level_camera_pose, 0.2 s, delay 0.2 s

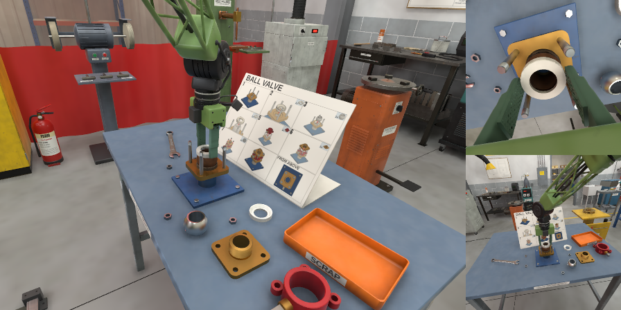R -55 349 661, 0 100 0, 53 0 -85, 59. Base. Camera 466, 2 48 88, 100 -5 0
R486587415500600500553500415059 B500500500

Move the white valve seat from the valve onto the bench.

R485574415500600500553500415055
